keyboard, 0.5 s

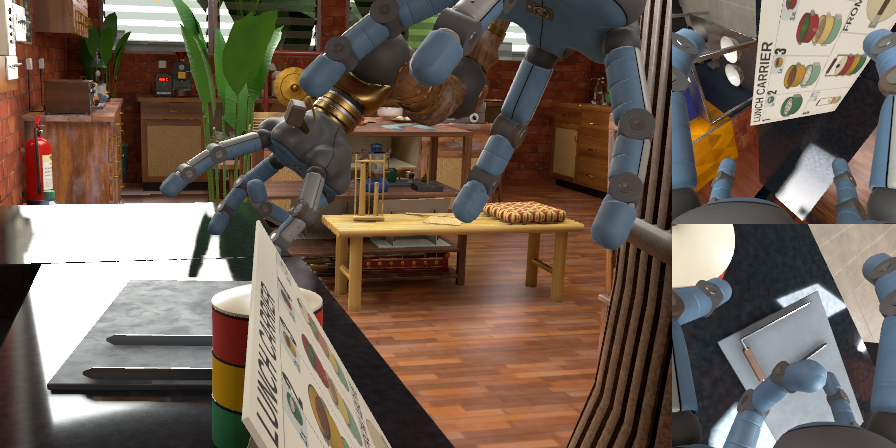R -109 211 987, -58 77 -26, -45 -4 89, 145, tips 0 -82 179, 109 0 179, 0 82 179, 26 0 113. L 80 49 538, -53 79 -30, 24 49 84, 195, tips 0 110 179, 110 0 179, 0 -110 179, -110 0 179. Camera 404, 0 19 98, 100 -2 0

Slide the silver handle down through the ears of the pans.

R> a17 f76 w54 k3 e19 j3 x1
